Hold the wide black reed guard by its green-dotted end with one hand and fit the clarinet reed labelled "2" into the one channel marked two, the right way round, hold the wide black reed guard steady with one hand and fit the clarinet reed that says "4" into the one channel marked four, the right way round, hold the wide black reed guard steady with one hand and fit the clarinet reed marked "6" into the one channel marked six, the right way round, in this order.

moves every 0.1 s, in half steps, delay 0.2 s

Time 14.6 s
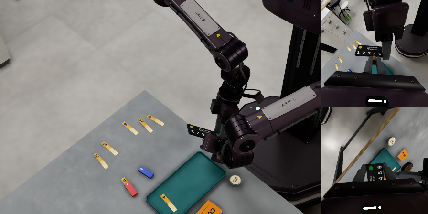C553 R522841478479589459512461409049e487756557 L515831468473569567590543493012e596756464

L508482471
L504484478
L486482491
L467478499
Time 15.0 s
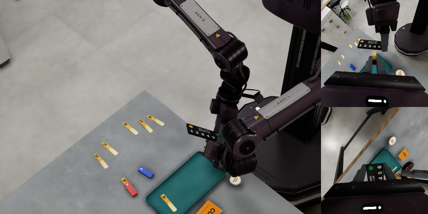C553 R522841478478589460511461408049e487757557 L516827461472569567590542493012e591753467

L465480509
L472486515
L487492512
hold
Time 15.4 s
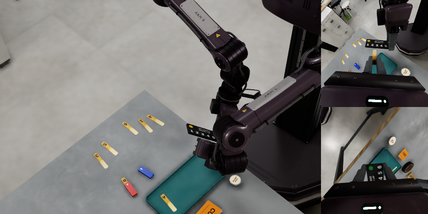C553 R522841478479589460511461408049e487757557 L509824461473570567590542493012e584752472

hold
hold
hold
hold
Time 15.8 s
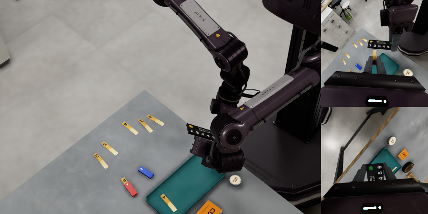C553 R522841478479589460511461408049e487757557 L508823461473569567590542493012e583752473

L502502513500502500500
L502506521502502500500
L501508523
L502506521500500500500
L501508525
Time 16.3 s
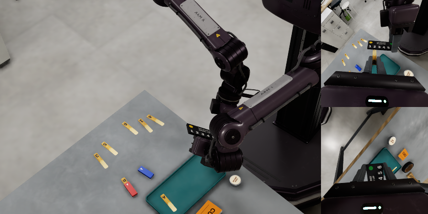C553 R522841478479589460511461408049e487757557 L508825464473569567590542492012e583753473

L500510529
L500510529
L500510529
L500508529
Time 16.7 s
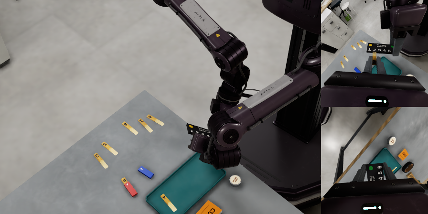C553 R522841478479589460511461408049e487757557 L507827468473569567590542492012e584754472

L503508527
R502496500 L503506523
L502504521
hold
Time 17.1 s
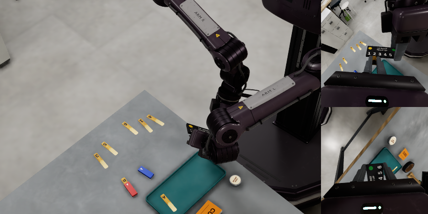C553 R522841479479589460510461408049e487757557 L506829473473569567590542492012e586756471

L504500509
hold
hold
L505498505
L505498505500500500510
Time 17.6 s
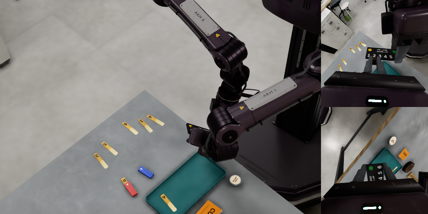C553 R522841479479589460510461408049e487757557 L506829474473569567590542492012e586757471

L505498505500500500509
L505498505
hold
hold
hold
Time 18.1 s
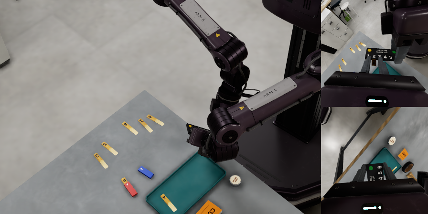C553 R522841478479589460511461408049e487756557 L506829474473569567590542492021e586757471

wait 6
L514478493
R499498504500502500500 L522460480
R492500511499514494500 L524466464497504505500
R480502518496526489500 L519482455492510511540
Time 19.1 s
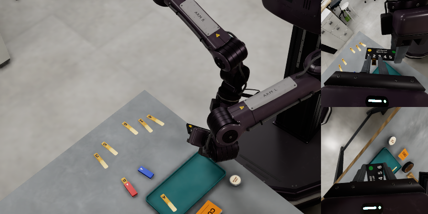C553 R521841478479589460511461408049e487756557 L507826472473569567590542492021e588754469

R473502523497530487500 L511494466486516518540
R473502523497530485500 L505498487483522523540
R474502517497530485500 L505500495481522525540
R474502515497532487500 L507500493481522523540
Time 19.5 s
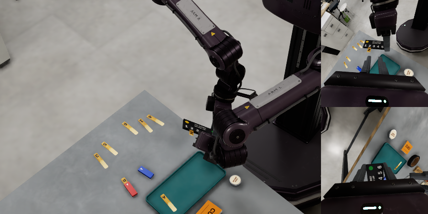C553 R517841482479590462490459409049e483759563 L510823463472571565584551481021e589750468

R475504513497532487500 L507500493481522523534
R475504511497532487500 L503500496481524523500
R476504509497532487500 L502502498481524523500
R474504507497532487500 L502502498481524521500
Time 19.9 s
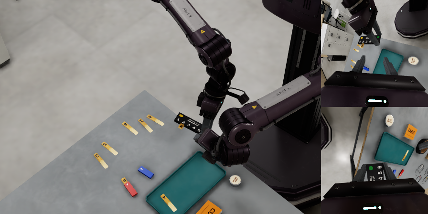C553 R511842485480591465464459416049e481761567 L511823461470575559568560459066e594749464

R474502505497532487500 L503502496479524520500
R474504505498530487500 L502502498479524520500
R475504503498532489500 L502502500479524520500
R475504501496532489500 L500502500479524520500
